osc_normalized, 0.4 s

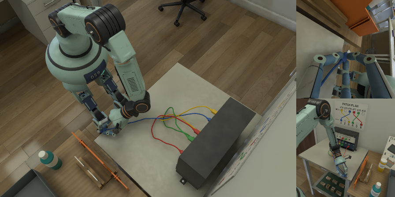R 346 -201 32, -41 -66 -63, -90 20 39, 12, tips 0 -15 146, 10 6 144, -14 9 146. Base. Camera 825 -349 1016, -38 35 -86, 74 67 -5

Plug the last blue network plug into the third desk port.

[-0.001, 0.001, 0.027, 0.000, 0.000, 0.000, 1.00, 0.000, 0.000, 0.000, 0.000, 0.000, 0.000, 0.000, 0.000, 0.000, 0.000, 0.000, 0.000]
